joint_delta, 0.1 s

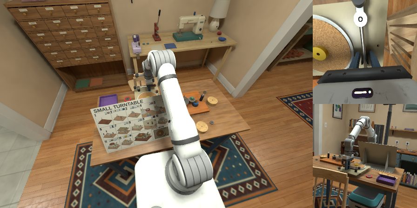R joints -6 57 72 0 50 -84, 725 65 848, 0 0 -100, 100 0 0, 30. Torso joints 518. Base. Head -11 51. Camera -2 136 1546, 61 -11 -78, -18 -98 0

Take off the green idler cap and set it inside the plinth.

R500480504500516500500 B500500500
